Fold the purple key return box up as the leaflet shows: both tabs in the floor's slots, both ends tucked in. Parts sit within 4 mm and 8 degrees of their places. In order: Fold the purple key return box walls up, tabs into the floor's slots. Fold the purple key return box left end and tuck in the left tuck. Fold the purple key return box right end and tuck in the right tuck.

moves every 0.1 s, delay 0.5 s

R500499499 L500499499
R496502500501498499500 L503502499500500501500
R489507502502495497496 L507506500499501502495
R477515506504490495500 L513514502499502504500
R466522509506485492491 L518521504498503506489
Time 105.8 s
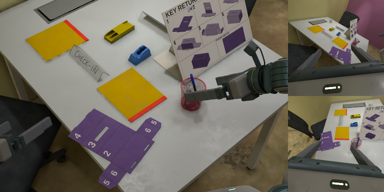C550 R544706432440567543573524565128e652707422 L425709403536545582590461483128e379739292

R459527512507481490500 L522526504497503507500
R456530512508480489492 L524528504497503508490
R455530512508479489500 L525528504497503508500
R455530512508479490491 L525528504497503508489
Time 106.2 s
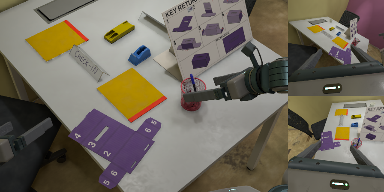C550 R542707432440568542571522567124e651708423 L427710403535546581591462482123e379739293

R455530512508479490500 L525528504497504508500
R455530513509480490492 L525529504497504508489
R455530513509480489500 L525529504497504508500
R455531513509480489491 L525529504497503507490
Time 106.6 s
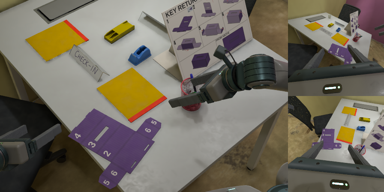C550 R530715436439571535559511580107e639713431 L432717405534550579593467481102e380741296

R456530512508479489500 L525528504497503507500
R457530512508479490492 L525527504497503507491
R457529512508479490500 L525527504497503507500
R458529513509480490491 L524526504497503506492
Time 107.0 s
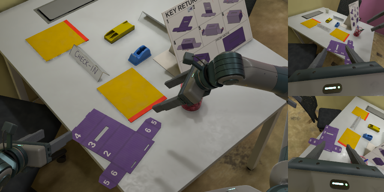C550 R514726440441576527536495593090e625720438 L441728407532557576595476478080e382743301

R459528513509480489500 L524526504497503506500
R460528512509480489491 L523526504498502505494
R460527512508479489500 L523526504498502505500
R461527512508479490492 L523525504499502504495
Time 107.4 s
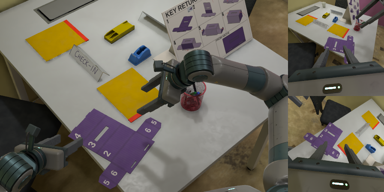C550 R499737445445581520512484598073e610724442 L450738408530562573595483475061e385746307

R461526513508479490500 L523524505499502504500
R462526513509480490491 L523524504499501503496
R462526513509480489500 L523524504498501503500
R463527513509480489492 L523525504498501503496
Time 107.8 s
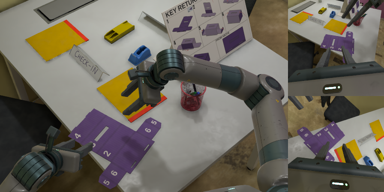C550 R485747449452586516486475596055e595726444 L457747410528566570596489473047e389750313

R463526513509479489500 L522524505499502504500
R463526513509479490491 L522524505499502504495
R462526513508479490500 L522524504499502504500
R462525513508480490492 L523524504499501503496
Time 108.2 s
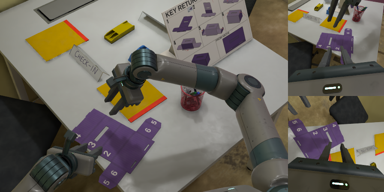C550 R472756453459590513460470587038e580726445 L465755412526568568595492471038e393754318

R462525514508480490500 L523525504499501503500
R462525514509480490487 L523524504499501503493
R466523513508482491500 L520521504499501503500
R472518510507485492500 L517518503499501502500
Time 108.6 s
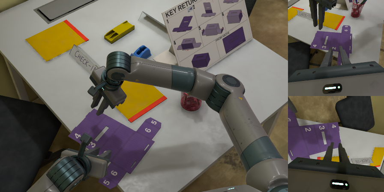C550 R461764457467594513440469574021e565725443 L471763414525570567595495470029e398759323

R482511507505490495500 L511511502499501502500
L507506500
hold
hold
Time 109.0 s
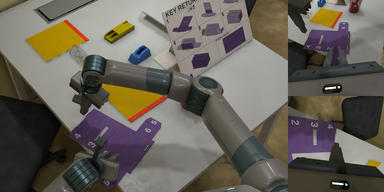C550 R447774462476596514419472552000e548723439 L479772416523572565595499468018e404764327

hold
hold
hold
hold
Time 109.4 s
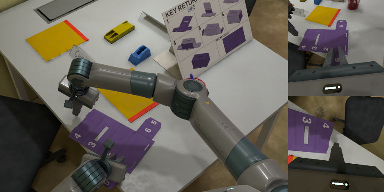C550 R441778465481597516412475541000e537722435 L482776416522573564595500467018e407767329

R501498498 L501498499
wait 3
L501499500
R502501499 L502503502
R503503499500499500500 L504507504
R504506498 L507513506500501500500
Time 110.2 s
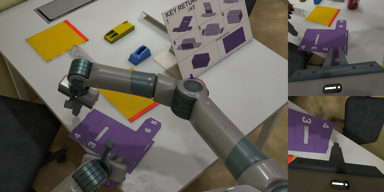C550 R441778464480597517412475541000e537722435 L483776416522573564594500467018e408767330

R504508498 L508516506
R504508498 L506518505
R503506499 L503517502
R502504499 L501514500
L501512499
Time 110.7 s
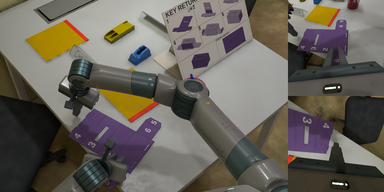C550 R441778464480597517412475541000e537722435 L483777417522573564594500467018e408767330

R501502500
hold
hold
hold
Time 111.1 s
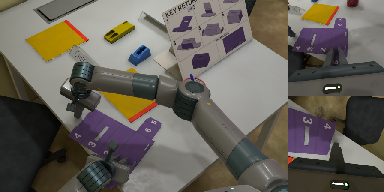C550 R442781464480597517412475540000e539724435 L485782419523573564594500466018e410770329

hold
hold
hold
hold
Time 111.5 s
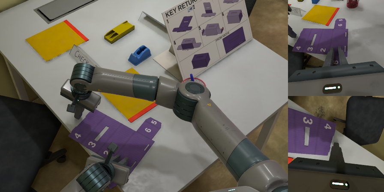C550 R442782464480597517412475540000e538724435 L485782419523572566594500466018e410771328

R501499501
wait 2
R502503500
R504507499
R506508498
R506505497
R506501496
R507500496
R505497497497498502500
R503495498493497504500
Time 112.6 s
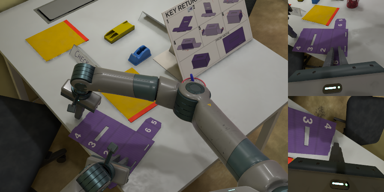C550 R442783464480597517412475540000e539725435 L485782419523572566594500466018e410771327

R502492499490496506500
R502491499488496507500
R502490499486496508500
R502490498484495510500
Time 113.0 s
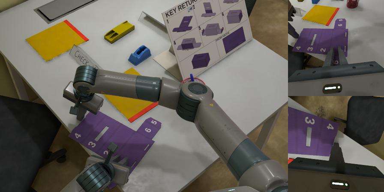C550 R444784463480596517412475540000e541726436 L485782419523572566594500466018e410771327

R502490498482494511500
R503489498482495511500
R504487498485501507500
R505484498489507503500 L500512499
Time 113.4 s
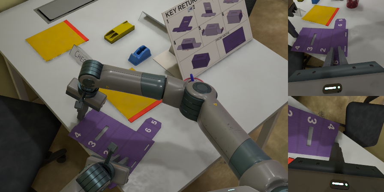C550 R445782463475596510412473539000e544726437 L485782419523572566594500466018e410771327

R506482497491512499500
R507481497493513497500
R507482497495510497500
R507484496
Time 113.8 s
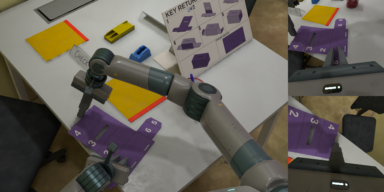C550 R445779463463592488413470540000e548729438 L485782419524572566594500466018e410771327

R507483496
R509480494
R511476492499500499500
R514473490
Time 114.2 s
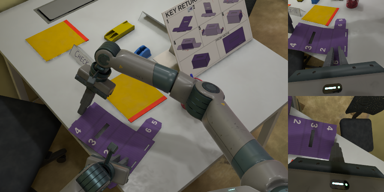C550 R446774462459590482419474552000e549728439 L485782419524572566594500466018e410771327

R516471489498499498500
R519471487497499497500
R522470486496499496500
R525469484496499496500
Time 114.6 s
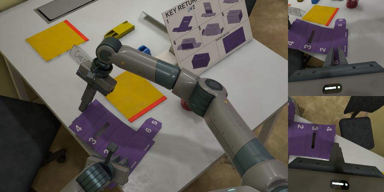C550 R448768461460590482421476556000e551725440 L485782419524571566594500466018e410771327

R528469482495498495500
R532470479495498495500
R537472477494498494500
R540476475493498494500
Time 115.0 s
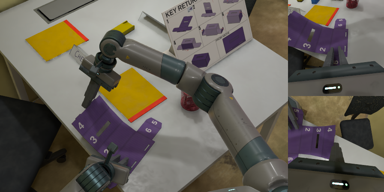C550 R452760459461590481420477556000e555721442 L485782419524572566594500466018e410771327

R543482474492498494500
R543489474492497494500
R538496477493498494500e527497503
R531501481494498495500e521495503
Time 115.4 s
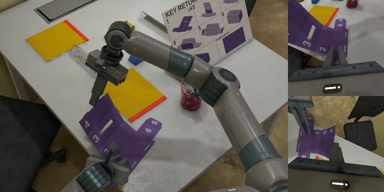C550 R461749453466591476419484556000e560717443 L485782419524571566594500466018e410771327

R520503488495499496500
hold
hold
R501500499
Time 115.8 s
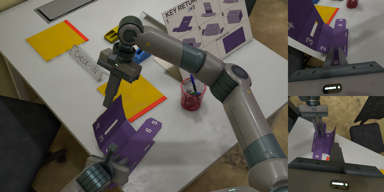C550 R474743444472591469417493555000e569715445 L485782419524571566594500466018e410771327

hold
hold
R500500500500500500540
R500500500500500500540
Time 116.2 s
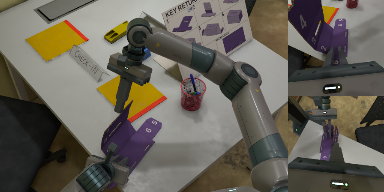C550 R482743440476590464416499554000e575714446 L485782419524571566594500466018e410771327

R500500500500500500540
R501500500500500500540
R501500500500499500540
R501500500500499500540
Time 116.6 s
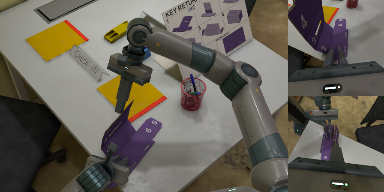C550 R482743439476590463416500554000e575714446 L485782419524572566594500466018e410771327

R500500500500500500536
hold
hold
hold
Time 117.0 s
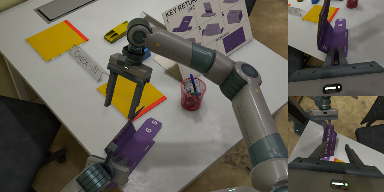C550 R482743439476590463416500554091e575714446 L485782419524572566594500466018e410771327

R503502497
R508507494
R516514489
R523522484499500501500
R527529482
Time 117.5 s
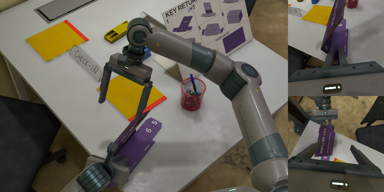C550 R482743439476590463416500554128e575714446 L485782419524572566594500466018e410771327

R527534482498501502500
R523537485
R518538488498500501500
R512537492
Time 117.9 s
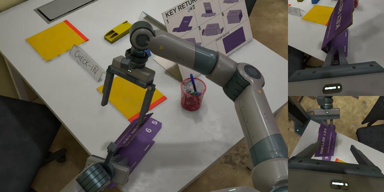C550 R485744438476590463416500554128e577715446 L485782419524572566594500466018e410771327

R508536495
R505533497
R504530497
R502526498501500500490
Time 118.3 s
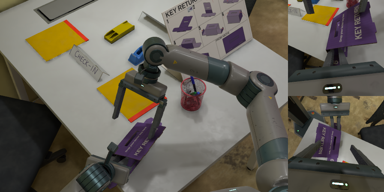C550 R493755432475589462416500555128e589723445 L485782419524572566594500466018e410771327

R501525499
R496519502501500501480
R494513503
R492505505501500501488 L500512499496500501500
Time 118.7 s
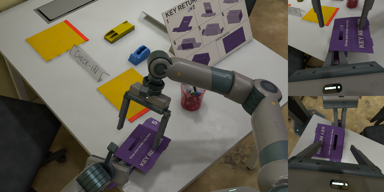C550 R497767430475588460416500554128e594730444 L485782419523572566594500466018e410771327

R493502504 L500512499498500500500
R495500503501500501491 L500512499500500499500
R496500502 L500512499503500499500
R498500501501500501490 L500512499503500499500
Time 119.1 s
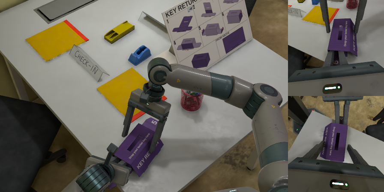C550 R497774430476588460416501554099e595734443 L485782419524571567594500466018e410772326

L500512498503499499500
R500500499
L500512498499500500500
hold
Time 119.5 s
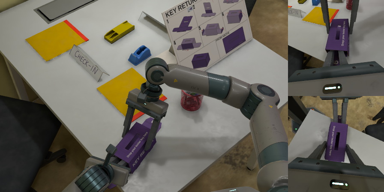C550 R495775431476589460416501554080e593734443 L485782419525569568594500466018e409772325

R500500499500500501490 L500512498497500501500
hold
hold
hold
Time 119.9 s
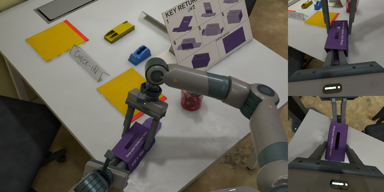C550 R495775431475589461416501554077e593735443 L485782419526564572594500466018e409775321

R500500499500500501504
hold
R501500499500500501510
hold
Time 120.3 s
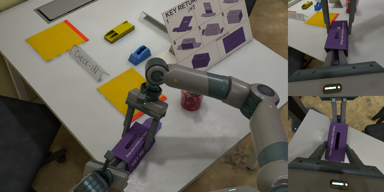C550 R495775431475589461416501554077e593735443 L485782419526563573594500466018e409775320

R501499499
R500497500500500500497
R500496500500500500493
R499496500500500500497
hold
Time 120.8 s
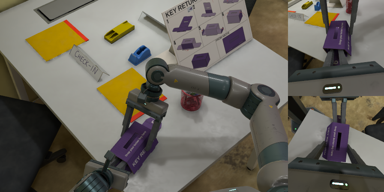C550 R495775431475588461416500554088e593735443 L485782419526563573594500466018e409775320

hold
hold
R499499500500500501490
R499499500501500501490
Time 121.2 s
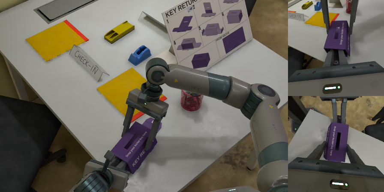C550 R495775431475588460416501554083e594735443 L485782419526563573594500466018e409775320

R500499500500500500490
hold
hold
R499499500
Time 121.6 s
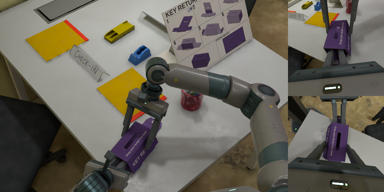C550 R495774431475588460416501554085e593734443 L485782419526563573594500466018e409775320

hold
hold
R500499500500500500510
R500499500500500500507
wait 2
R500498499
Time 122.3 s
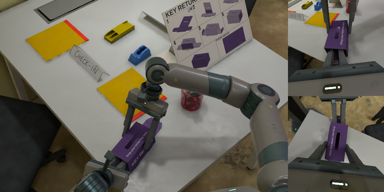C550 R495774431475588461416501554077e593734443 L485782419526563573594500466018e409775320

R501496499
R501495499
R501495499501500501500
hold
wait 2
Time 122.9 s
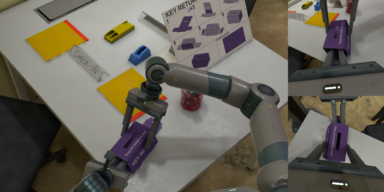C550 R495774431475588460416501554085e593734443 L485782419526563573594500466018e409775320

hold
R499499500
R499499500500500500493
R499500500
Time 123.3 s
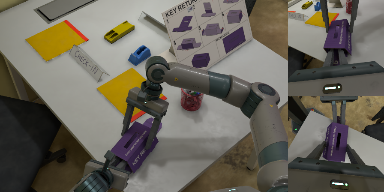C550 R496773431475589461416501555085e593733443 L485782419526563573594500466018e409775320

R499500500
hold
R499501500500500501490
hold
R500501499500499500494
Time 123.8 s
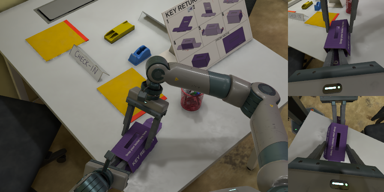C550 R495773431475589461416500555082e593733443 L485782419526563573594500466018e409775320

hold
hold
hold
R501502499
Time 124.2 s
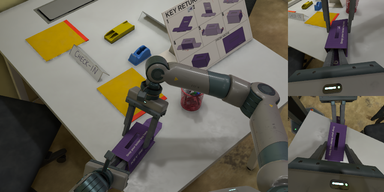C550 R495773431475589461416500555073e593733443 L485782419526563573594500466018e409775320

R501504499
R501508499
R502511498
R502515498
R502517498
R502517498
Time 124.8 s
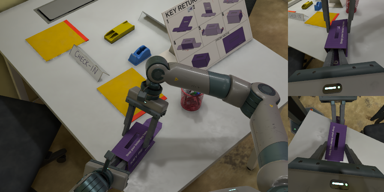C550 R495773431474589461416499555072e593734443 L485782419526563573594500466018e409775320

R502519498
R502520498 L499512499
R502520498
R502519498499499497506
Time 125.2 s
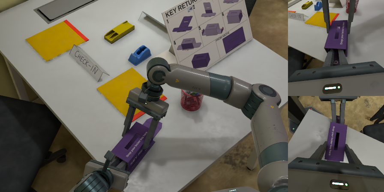C550 R495774431473588462416498555073e594735442 L485782419526563573594500466018e409775320

R502516498499499498504
hold
hold
hold
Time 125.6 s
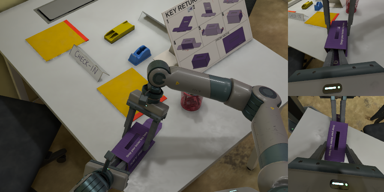C550 R495777432472588462417498555073e595736442 L485782419526563573594500466018e409775320

R502509498499499497500
hold
hold
hold
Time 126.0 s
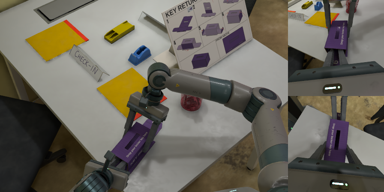C550 R495780432472588462417497555073e595738442 L485782419526563573594500466018e409775320

hold
R501506499 L500508499e498496503
R501504499500499499500 L501503498497501501500
R501502500 L499497493496501501500
R501500501500500500492 L497491487496502501500
L493488477
L490486471497502502500
R502499499 L491490470495505505500
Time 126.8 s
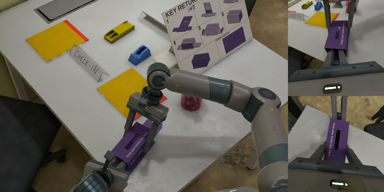C550 R495780432473588462416498555073e595738442 L485782419526564573594500466018e409775320

R503498498 L493492475494508508500
R504497499 L496495483492513510500
R504496499500501500500 L498496487491515512497
R505495499 L499496490490517513500
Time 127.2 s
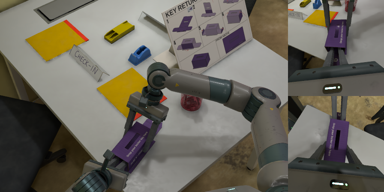C550 R495780432473588462416498554072e595737442 L485781417527566570594500465018e407772321

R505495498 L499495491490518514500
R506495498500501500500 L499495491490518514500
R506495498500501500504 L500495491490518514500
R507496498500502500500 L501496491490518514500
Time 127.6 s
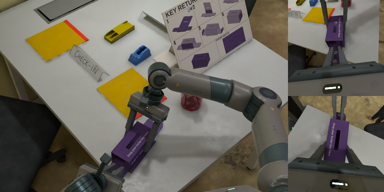C550 R496780432473588462416498555072e596737442 L482777407527572564590504457018e401766320

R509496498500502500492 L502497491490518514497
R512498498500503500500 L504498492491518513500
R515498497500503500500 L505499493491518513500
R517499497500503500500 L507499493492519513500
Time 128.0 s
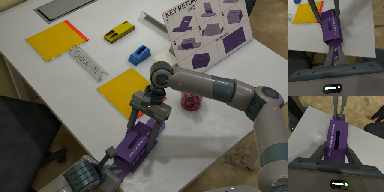C550 R497778432472588462417498556073e598736442 L481776404526582550579511440015e399755328

R518499496500504500500 L507499493492519514496
R518500497500504500500 L507499493492519513500
R518500497500504500500 L506499493492519513500e514470527
R518499497500503500500 L506499493492519513500e513460527
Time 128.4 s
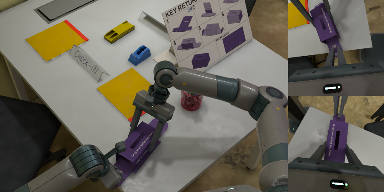C550 R500777432471588463418498558072e601736441 L482775402522591535563515424012e400745338

R517499497500503500500 L506498493492519514494e513454527
R518499496500503500500 L506498494492518513500e517452527
R518499496500504499500 L506499494492518513500e519457525
R518499496500504499500 L505500495492518513500e522464524
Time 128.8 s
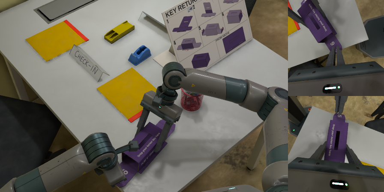C550 R505777431470588464421498561072e608736440 L484775400515596524545515412006e405738347

R517499497500504500500 L505500495493519514500e526465524
R517499497500504500500e513497495 L505501496493519514500e527464523
R517499497500504500500e521496493 L505501496494519514500e529460521
R518499497500504500500 L505501496494519514500e532461521
